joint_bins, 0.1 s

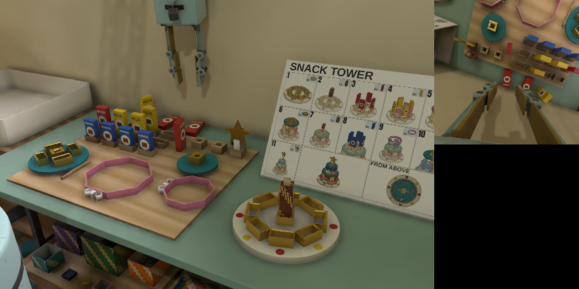R joints -5 38 103 1 32 -8, 831 74 188, 12 2 -99, -21 98 -1, 55. Torso joints 149. Camera -140 -580 551, 77 45 -45, 49 -87 -4

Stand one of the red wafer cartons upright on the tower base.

128 128 128 129 128 127 80 127
